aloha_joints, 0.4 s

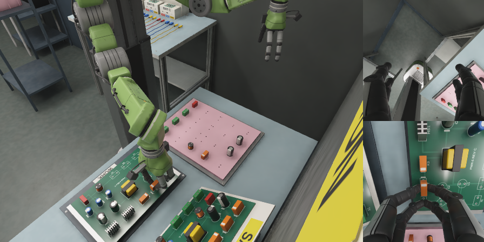R joints 20 0 40 60 137 124 -67, 498 -351 33, 0 0 -100, -100 -6 0, 6, tips 19 -10 146, 18 12 146, -18 5 145, -18 -4 145. L joints 14 -16 76 58 105 165 -139, 473 294 191, 0 0 -100, 64 -77 0, 126, tips 18 74 147, 18 -74 147, -18 -74 147, -18 74 147. Torso joints 825. Base. Camera 829 -576 682, -49 50 -71, 73 68 -3
[0.244, -0.287, 1.333, 1.020, 1.835, 2.875, -2.425, 1.00, 0.018, 0.074, 0.147, 0.018, -0.074, 0.147, -0.018, -0.074, 0.147, -0.018, 0.074, 0.147, 0.354, 0.005, 0.690, 1.044, 2.390, 2.159, -1.163, 0.05, 0.019, -0.010, 0.146, 0.018, 0.012, 0.146, -0.018, 0.005, 0.145, -0.018, -0.004, 0.145, 0.825, 0.000, 0.000, 0.000]

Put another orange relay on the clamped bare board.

[0.244, -0.287, 1.333, 1.020, 1.835, 2.875, -2.425, 1.00, 0.018, 0.074, 0.147, 0.018, -0.074, 0.147, -0.018, -0.074, 0.147, -0.018, 0.074, 0.147, 0.353, 0.017, 0.673, 1.037, 2.400, 2.142, -1.144, 0.00, 0.019, 0.022, 0.125, 0.019, -0.035, 0.110, -0.018, -0.035, 0.111, -0.018, 0.037, 0.109, 0.825, 0.000, 0.000, 0.000]
